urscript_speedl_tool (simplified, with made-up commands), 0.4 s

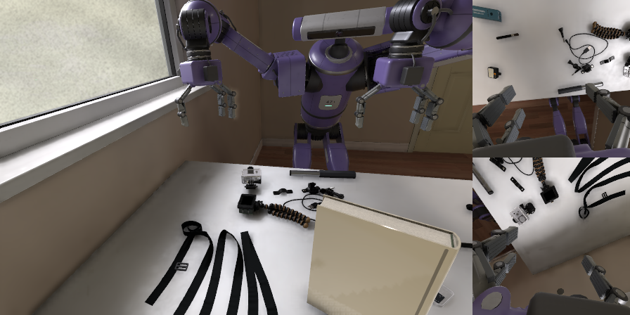R -99 202 655, 1 100 -9, -80 -5 -60, 128. L 376 221 568, 0 100 0, -99 0 16, 128. Camera 458, -3 45 89, 100 7 0

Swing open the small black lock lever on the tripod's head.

right: speedl(in_tool([0.112, -0.007, 0.099, 0.07, 0.18, -0.62]), a=5)
right: rq_move(0)
left: speedl(in_tool([0.000, 0.000, 0.000, 0.00, 0.00, 0.00]), a=5)
left: rq_move(0)
